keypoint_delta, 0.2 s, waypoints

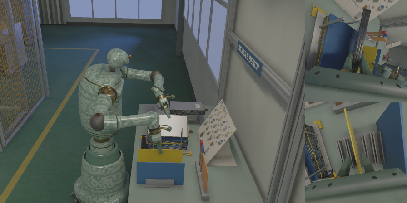R 66 998 1466, 26 97 0, -1 0 -100, 34. L 127 951 1775, 35 66 -67, 0 -71 -70, 20. Base. Camera 1155, 1 43 90, 100 -2 0

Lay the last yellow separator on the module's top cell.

R499511500501499499501499499 L498505499501509511502482484
